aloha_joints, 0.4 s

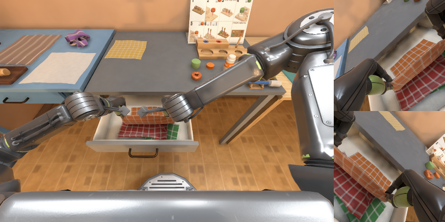R joints 107 15 -120 124 -130 70 -66, 397 0 845, 0 1 -100, 99 16 0, 0, tips 12 42 124, 17 50 125, 6 45 62, -10 42 56, -22 42 51. L joints 38 56 -45 137 39 -86 55, 396 193 847, 0 -1 -100, -99 15 0, 0, tips 9 -43 125, 17 -50 125, 6 -45 63, -10 -43 56, -22 -41 51. Torso joints 346. Base. Head 0 54. Camera 94 1 1304, 58 0 -81, 0 -100 0
[0.658, 0.985, -0.793, 2.393, 0.687, -1.497, 0.960, 0.00, 0.009, -0.043, 0.125, 0.017, -0.050, 0.125, 0.006, -0.045, 0.063, -0.010, -0.043, 0.056, -0.022, -0.041, 0.051, 1.870, 0.259, -2.092, 2.170, -2.265, 1.217, -1.155, 0.00, 0.012, 0.042, 0.124, 0.017, 0.050, 0.125, 0.006, 0.045, 0.062, -0.010, 0.042, 0.056, -0.022, 0.042, 0.051, 0.346, 0.000, 0.000, 0.000, -0.001, 0.951]

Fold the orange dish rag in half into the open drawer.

[0.671, 0.981, -0.789, 2.393, 0.726, -1.526, 0.959, 0.00, 0.019, -0.076, 0.109, 0.024, -0.019, 0.107, 0.006, -0.045, 0.063, -0.010, -0.042, 0.056, -0.021, -0.041, 0.051, 1.875, 0.264, -2.080, 2.170, -2.221, 1.205, -1.176, 0.00, 0.019, 0.073, 0.109, 0.023, 0.021, 0.109, 0.006, 0.045, 0.063, -0.011, 0.043, 0.056, -0.021, 0.041, 0.052, 0.346, 0.000, 0.000, 0.000, 0.001, 0.950]
